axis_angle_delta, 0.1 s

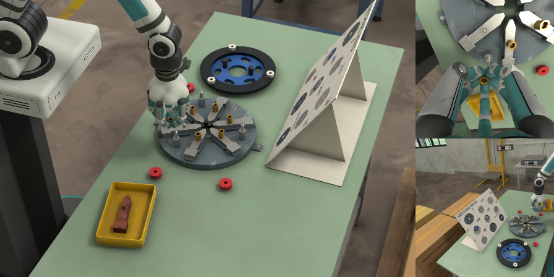R 425 47 919, 0 -1 -100, 46 -89 0, 11, tips 0 -15 146, 13 -4 145, 7 10 146, -8 11 145, -13 -4 146. Base. Camera 963 -1196 2108, -24 69 -68, 95 31 -2

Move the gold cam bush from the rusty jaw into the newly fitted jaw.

position: 0.7 4.7 -0.5; rotation: 0.65 0.01 -0.76 0.7; gripper: 0.0; thumb: 0.0 0.7 -0.4; index: -0.9 0.3 -0.5; middle: -0.7 -1.0 -0.7; ring: 0.5 -0.9 -0.5; little: 1.1 0.4 -0.7
base: 0.0 0.0 0.0
